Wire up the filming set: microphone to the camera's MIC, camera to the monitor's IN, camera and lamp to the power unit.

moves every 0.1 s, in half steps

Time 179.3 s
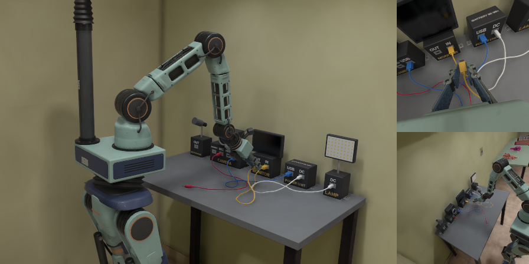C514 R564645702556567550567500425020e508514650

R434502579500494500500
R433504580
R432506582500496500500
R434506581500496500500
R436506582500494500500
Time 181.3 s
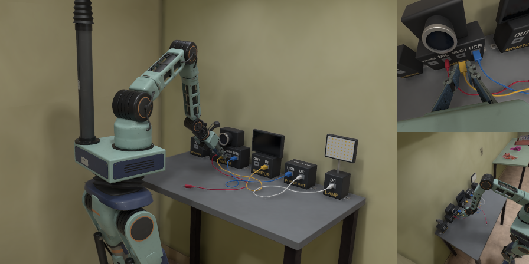C514 R532650757551566555573500432020e484524685

R517502518
R511500512
R509500508
R511500509
R513500513
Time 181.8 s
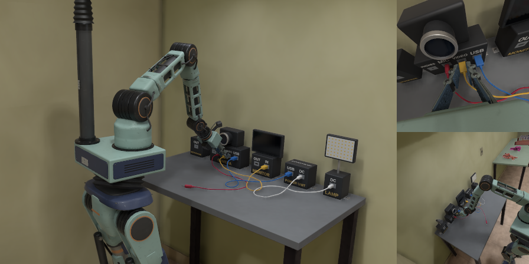C514 R535651760551566555573500432020e484526686

R517500518
R521500523
R522500524
R520500520501500498500
hold
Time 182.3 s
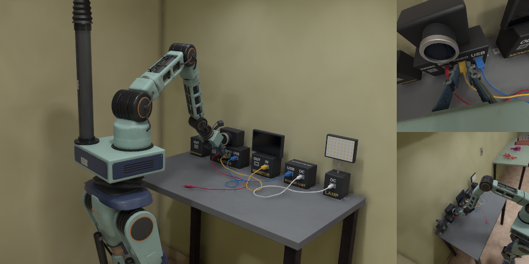C514 R536651762550568554573500432020e484527687

R515500514
R509500508
R504500505
R502500501
hold
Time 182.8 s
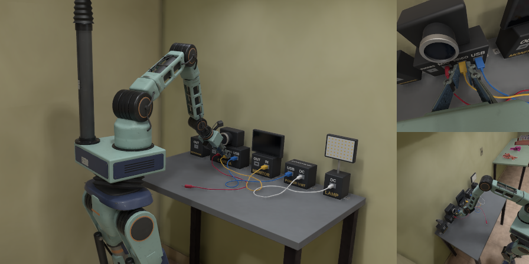C514 R536651762551567554573500432020e484527687

hold
R503498502501500498512
hold
hold
hold
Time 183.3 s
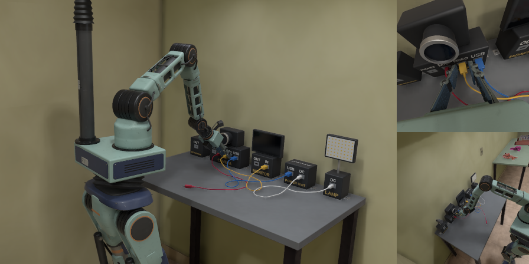C514 R536651762551566555573500432032e484527687

R497498498
R485484486
R475468469499498502500
R466460454490486508500
R464464443482472517500
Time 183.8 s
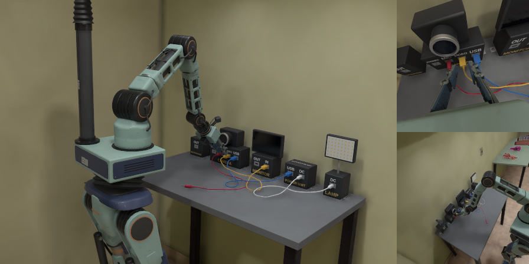C514 R530644754545571555578499437032e483519682

R467472445475464520500
R471482452472462517500
R474490456470460516500
R476492456471458515500
R479492452471458512500
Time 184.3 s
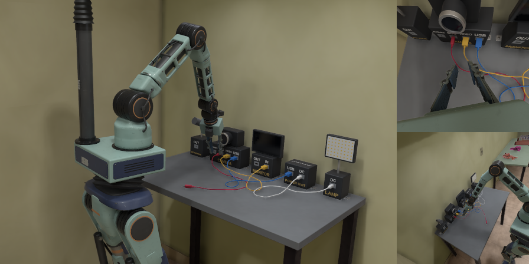C514 R523640741515588545595499469032e492507664

R476492449470456509500
R473494446475454505500
R474496442476454503500
R473498439480454501500
R471500438483452501500
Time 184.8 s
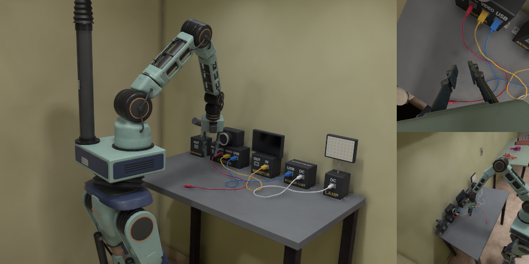C514 R516639725498596526599499512032e496505655

R471502435488450500500
R472504436493450500500
R472506436499448502500
R473508439503448502500
R474510442508450505500
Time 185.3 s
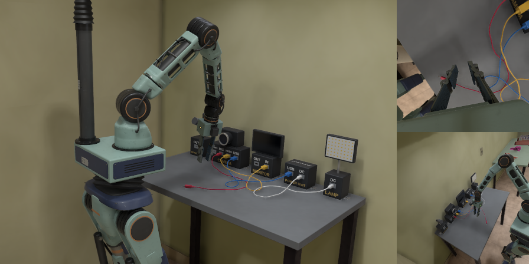C514 R509640708487597520582499557032e502504643

R474512445511450509500
R478512450513452513500
R479512455513454516500
R481514459515454522500e556560429
R484514463513454523500e556572436
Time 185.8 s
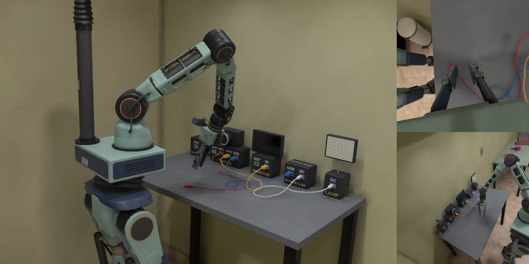C514 R503644695464591521549500587032e516514623

R484516466512456525500e551580448
R483520467512460525500e544580462
R485526468509466523500e536572478
R487528472503474517500e527560492
R490530482502486508500e516540498
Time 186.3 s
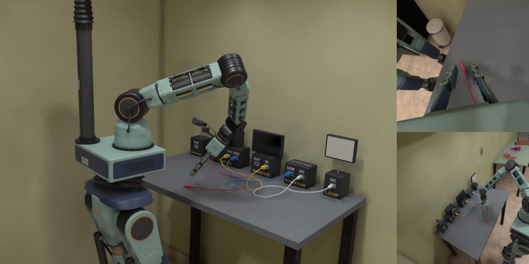C514 R499650687442580513520499598032e527534614

R495526489
hold
R499504497
hold
R500500500
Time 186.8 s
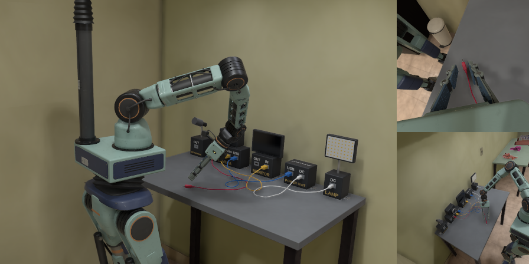C514 R499653686442580513520499598032e528537613

R499502502
R495510504500496500500
R489522505500492500500
R486536507500490500500
R487546506498492499500
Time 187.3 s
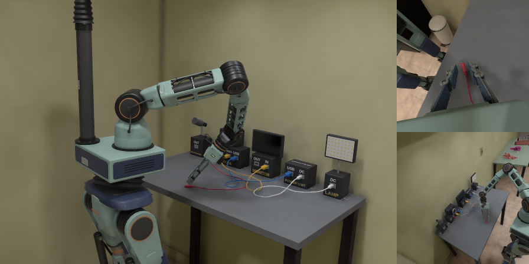C514 R496658687441580509514499599032e529540617

R492538502
R497522501
R500512500500500500500
R500508500
hold
hold
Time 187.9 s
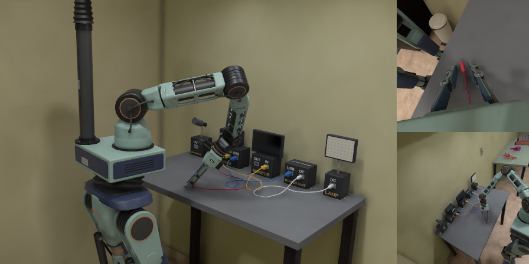C514 R496663687441580508513499599032e530545620

R500504500500500500490
R500504500500500500490
R500504500500500500490
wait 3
R500504500498500499490
R500502500500500500477
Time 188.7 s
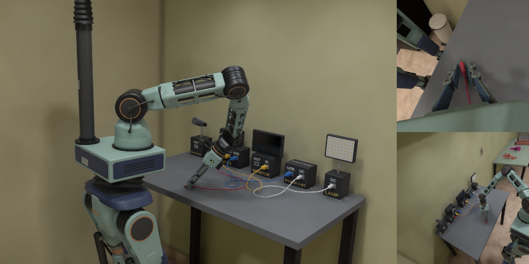C514 R496663687441580508513500599021e530545620

hold
hold
hold
hold
R501488503
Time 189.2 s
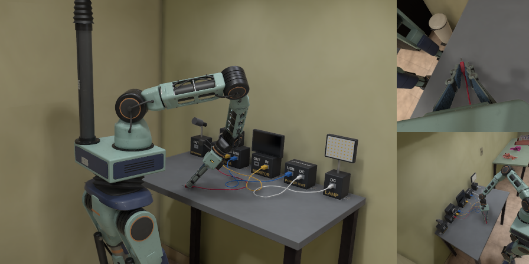C514 R496663687441580508513499599012e530545620

R500466507
R496448524498510496500
R491442547497524491500
R489450560497536486500
R490464558495542485500
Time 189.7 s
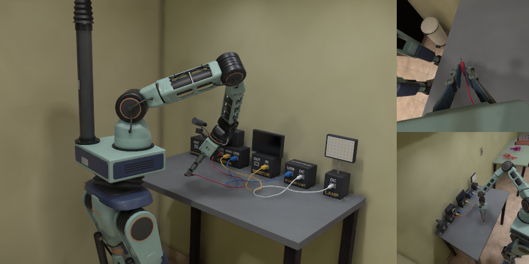C514 R494651696448584516529500596012e526531622

R491476557493546486500
R490482558492546487500
R490486563492546487500
R489488567493548488500
R488490573492548490500
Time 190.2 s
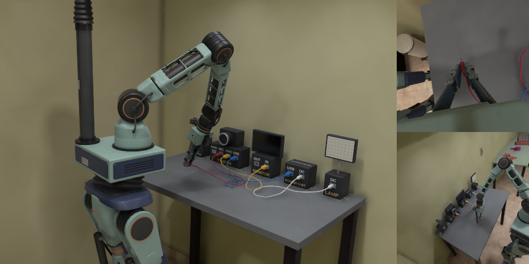C514 R491646713469591528567500574012e514515638

R487494575492548495500
R488496581493548496500
R487496585495550497500
R486496587497550498500
R488500588499550497500
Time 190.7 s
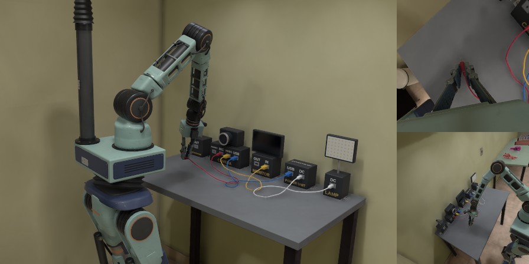C514 R487645735486593533593501537012e495508661

R489502589501550498500
R491502587506550499500
R492504585508550498500
R493506584510550499500
R494508578511548498500
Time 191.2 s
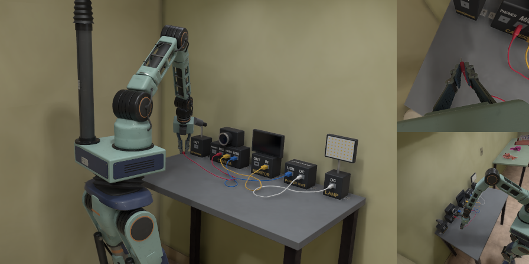C514 R485646759503591541600501491012e473511681

R497508574513548494500
R499506571514548493500
R502508566515548491500
R508510565515546491500
R511510567515546488500
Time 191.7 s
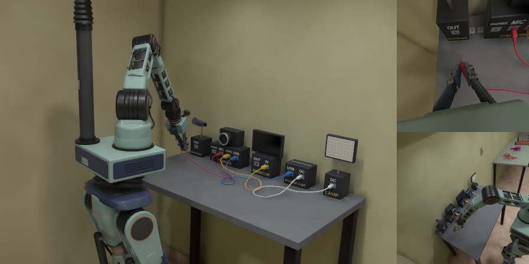C514 R485648778526585546586501449012e442522695

R513510568512538489500
R512510565511526491500
R517512547506512494500
R519512529502504497500
R513508516
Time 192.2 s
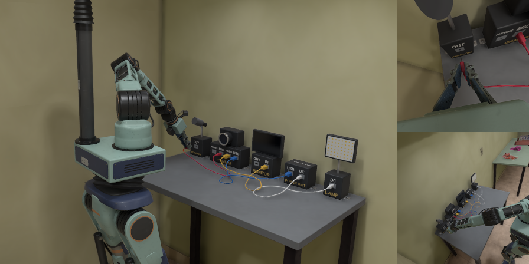C514 R488650793541580544573500432012e423543702

hold
R503502499
hold
hold
hold
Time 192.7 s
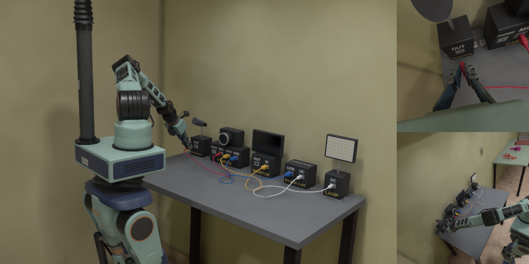C514 R489651794541580545573500432012e424544702

R507500507
R516500515
R518502517
R513500513
R511498509
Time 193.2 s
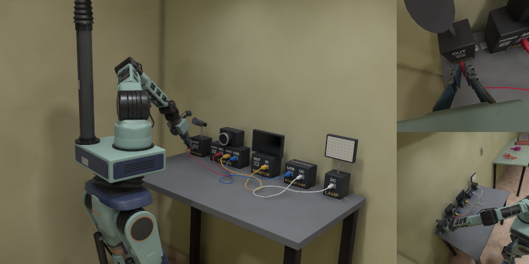C514 R492651797541580544573500432012e426546703

R511500509
R515502517
R521500523
R522500524
R522500524
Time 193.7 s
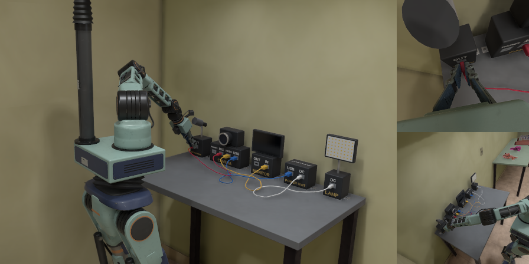C514 R495651800541580543573500432012e430550705

R517500521
hold
R510500514
R504500508
R502500504
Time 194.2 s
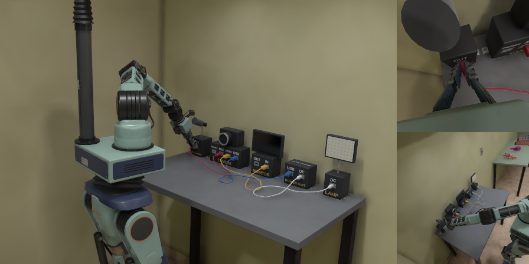C514 R495651800540581543573500432012e431550705

R501500503
R499500502
hold
R501498503
hold
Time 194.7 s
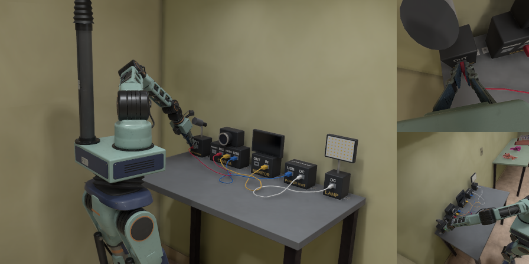C514 R495651800541580544573500432012e430549705

R501498503501500498528
hold
R500500500
hold
hold
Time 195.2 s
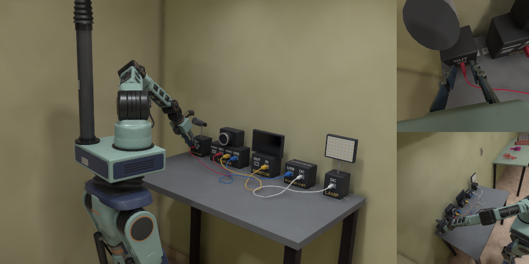C514 R495651800541579545573500432040e429549705

hold
R497498498
R485484486
R470468469
R456448454
R445436442
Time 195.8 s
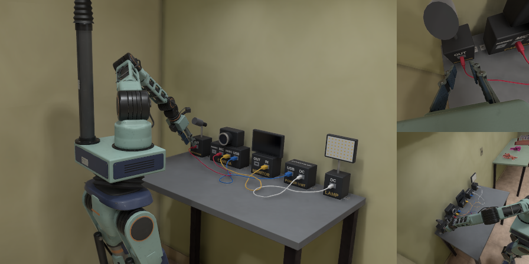C514 R489644794541579545574500432040e424540701

R441432437
R441432437
R452444449
R461454460
R474470471
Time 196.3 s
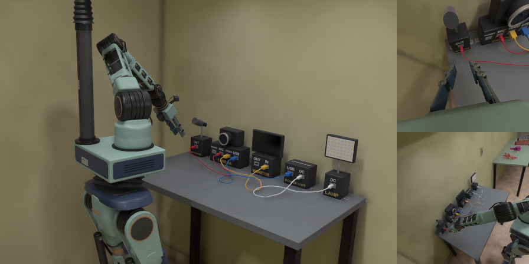C514 R475628779541579545574500432040e410521688

R483480482
R492492490
R498496499
hold
hold
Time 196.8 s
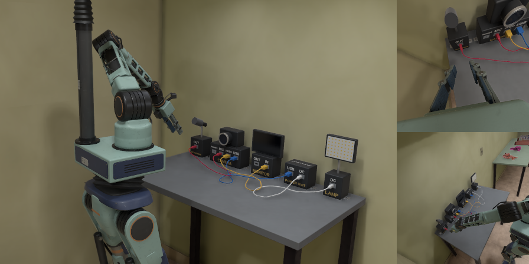C514 R473626777541580544573500432040e408519685

hold
hold
hold
hold
hold
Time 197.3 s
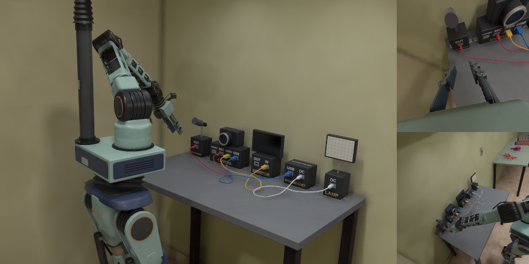C514 R473626777541580544573500432040e408519685

hold
hold
hold
hold
hold
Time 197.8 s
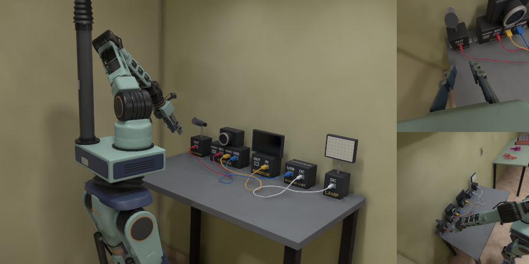C514 R473626777541580544573500432040e408519685

done
